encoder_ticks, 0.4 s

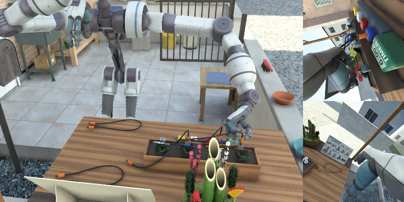R joints 120 21 -63 112 70 -114 81, 598 69 566, 1 0 -100, 100 0 1, 119, tips 21 -14 152, 30 130 154, 6 130 155. L joints 39 90 -56 75 38 41 -26, 648 797 146, 89 32 -33, -37 92 -10, 2, tips 25 -40 133, 27 -69 136, 9 -56 78. Torso joints 496. Camera 1709 598 926, -85 -17 -50, -19 98 -2
3415,2282,1335,3322,2846,752,2966,119,21,-14,152,30,130,154,6,130,155,2495,3071,1414,2902,2477,2511,1757,2,25,-40,133,27,-69,136,9,-56,78,496

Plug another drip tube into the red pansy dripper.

3415,2281,1334,3321,2845,752,2965,119,21,-14,152,30,130,154,6,130,155,2494,3067,1414,2897,2476,2512,1757,0,26,-47,130,28,-64,133,9,-56,78,496
